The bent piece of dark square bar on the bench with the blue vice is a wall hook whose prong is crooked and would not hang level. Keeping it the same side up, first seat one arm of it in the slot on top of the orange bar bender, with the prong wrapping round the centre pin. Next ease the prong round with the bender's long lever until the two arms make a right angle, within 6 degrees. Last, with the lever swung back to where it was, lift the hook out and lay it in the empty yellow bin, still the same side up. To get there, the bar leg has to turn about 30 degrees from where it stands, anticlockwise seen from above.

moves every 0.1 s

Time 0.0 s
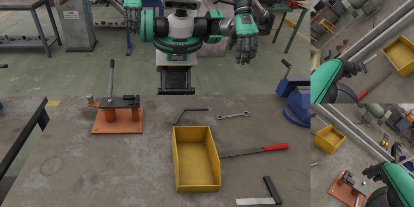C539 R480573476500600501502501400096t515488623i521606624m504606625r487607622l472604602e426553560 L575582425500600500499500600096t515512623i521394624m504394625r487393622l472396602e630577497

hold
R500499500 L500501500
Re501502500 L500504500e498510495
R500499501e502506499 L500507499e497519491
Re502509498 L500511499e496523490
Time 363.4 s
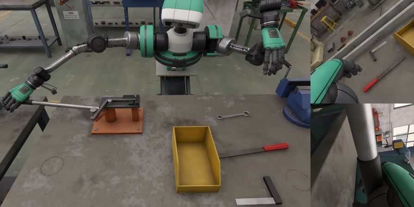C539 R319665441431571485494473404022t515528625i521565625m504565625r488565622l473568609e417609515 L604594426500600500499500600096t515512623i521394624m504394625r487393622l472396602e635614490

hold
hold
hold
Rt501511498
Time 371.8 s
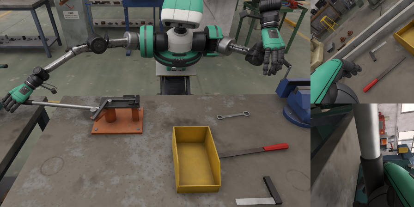C539 R319665440430570487498480402021t515528624i521565625m504565625r488565622l473568609e419609512 L604595426500600500499500600096t515512623i521394624m504394625r487393622l472396602e635614490

Rt502507499
hold
hold
hold
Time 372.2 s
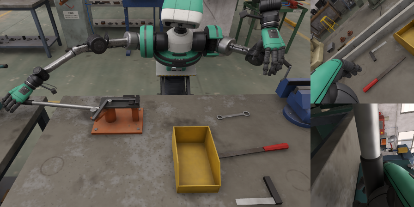C539 R319665440429570487498480402021t515529624i521565625m504565625r488565622l473568609e418609512 L604595426500600500499500600096t515512623i521394624m504394625r487393622l472396602e635614490

hold
hold
R508500487
hold
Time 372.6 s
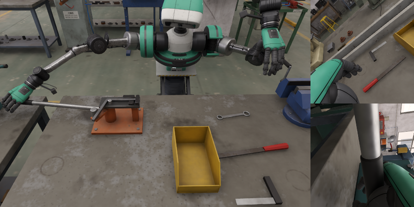C539 R319665440429570487499480402021t516529624i521565625m504565625r488565622l473568609e418609512 L604595426500600500499500600096t515512623i521394624m504394625r487393622l472396602e635614490

Rt500506499
hold
Rt500506500
Rt501506500
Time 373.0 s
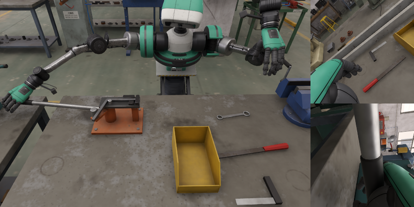C539 R319665440430570487498480402021t515529624i521565625m504565625r488565622l473568609e418609512 L604595426500600500499500600096t515512623i521394624m504394625r487393622l472396602e635614490

R508499486
hold
hold
hold
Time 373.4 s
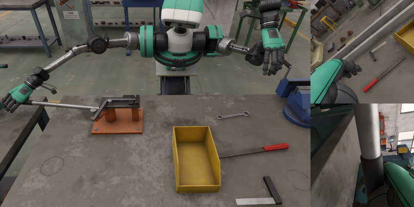C539 R319665440429570487499480402022t515528625i521565625m504565625r488565622l473568609e418609512 L604595426500600500499500600096t515512623i521394624m504394625r487393622l472396602e635614490

hold
R508500487
Rt501508499
hold
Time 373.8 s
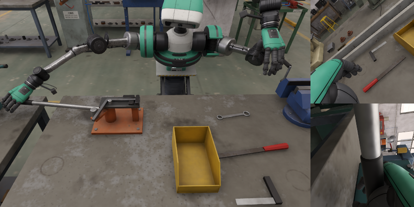C539 R319665440429569486499479402022t515528625i521565625m504565625r488565622l473568609e418609512 L604595426500600500499500600096t515512623i521394624m504394625r487393622l472396602e635614490

hold
R508499486
hold
R508499486503504499500
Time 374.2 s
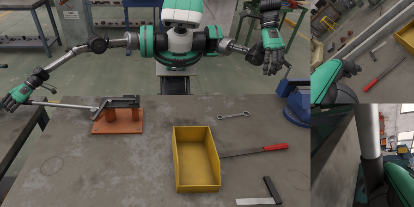C539 R319665440429569487499480402022t515528625i521565625m504565625r488565622l473568609e418609512 L604595426500600500499500600096t515512623i521394624m504394625r487393622l472396602e635614490

hold
hold
Rt501508498
hold
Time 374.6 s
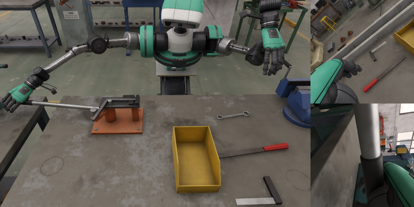C539 R319665440429569486499479402021t515529624i521565625m504565625r488565622l473568609e418609513 L604595426500600500499500600096t515512623i521394624m504394625r487393622l472396602e635614490

Rt501508499
R508500487
hold
hold
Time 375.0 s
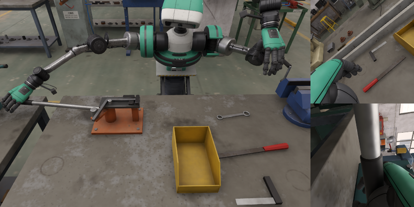C539 R319665440429569486499479402021t515528624i521565625m504565625r488565622l473568609e418609513 L604595426500600500499500600096t515512623i521394624m504394625r487393622l472396602e635614490

hold
hold
hold
hold
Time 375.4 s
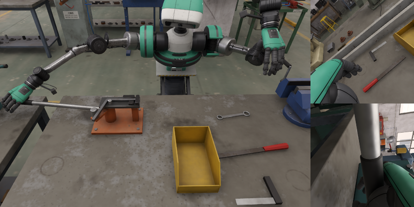C539 R319665440429569486499479402021t515528624i521565625m504565625r488565622l473568609e418609513 L604595426500600500499500600096t515512623i521394624m504394625r487393622l472396602e635614490

Rt500509499
hold
hold
hold
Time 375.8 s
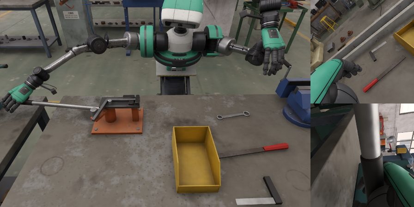C539 R319665440429569486499479402021t515529625i521565625m504565625r488565622l473568609e418609513 L604595426500600500499500600096t515512623i521394624m504394625r487393622l472396602e635614490

hold
R508500486
hold
hold
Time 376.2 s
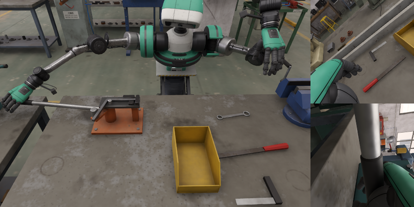C539 R319665440429569486499479402021t515529625i521565625m504565625r488565622l473568609e418610512 L604595426500600500499500600096t515512623i521394624m504394625r487393622l472396602e635614490

hold
Rt501508499
hold
hold
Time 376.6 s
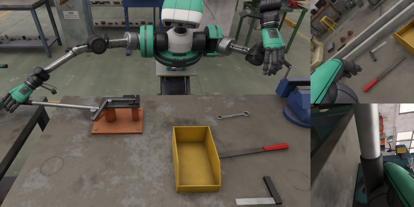C539 R319665440429569486499478402021t515529625i521565625m504565625r488565622l473568609e418610513 L604595426500600500499500600096t515512623i521394624m504394625r487393622l472396602e635614490

hold
hold
hold
hold
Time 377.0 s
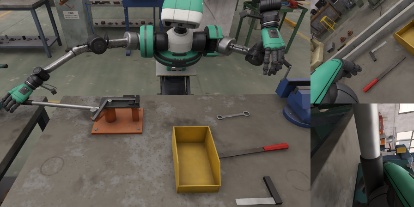C539 R319665440429569485499478402021t515529625i521565625m504565625r488565622l473568609e418610513 L604595426500600500499500600096t515512623i521394624m504394625r487393622l472396602e635614490

hold
hold
R508500486
hold
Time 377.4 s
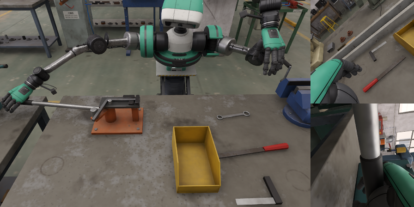C539 R319665440429569485498478402021t515529625i521565625m504565625r488565622l473568609e418610513 L604595426500600500499500600096t515512623i521394624m504394625r487393622l472396602e635614490

hold
Rt500508498
R509500485
hold
